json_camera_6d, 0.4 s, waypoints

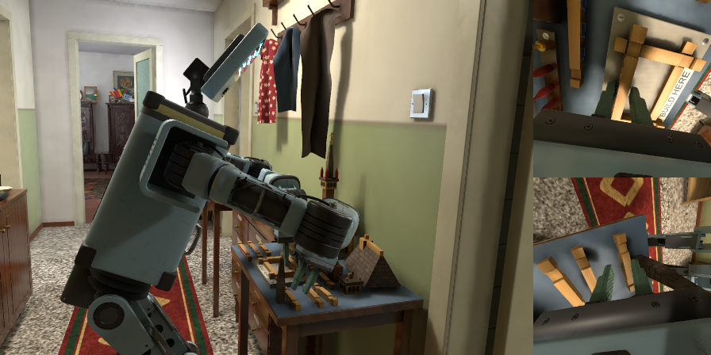R 94 305 1101, -43 90 2, -85 -40 -33, 28. L 81 278 1309, -3 99 16, -96 2 -29, 24. Base. Camera 517, 3 -99 -16
{"right": {"position": [0.094, 0.305, 1.101], "rotation": [0.294, 0.158, -0.943, -0.854, -0.400, -0.334], "gripper": 0.028}, "left": {"position": [0.081, 0.278, 1.309], "rotation": [0.291, 0.158, -0.944, -0.956, 0.018, -0.292], "gripper": 0.024}, "base": [0.000, 0.000, 0.000]}

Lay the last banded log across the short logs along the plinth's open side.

{"right": {"position": [0.094, 0.305, 1.101], "rotation": [0.294, 0.158, -0.943, -0.854, -0.400, -0.334], "gripper": 0.028}, "left": {"position": [0.081, 0.268, 1.308], "rotation": [0.291, 0.155, -0.944, -0.956, 0.012, -0.292], "gripper": 0.025}, "base": [0.000, 0.000, 0.000]}
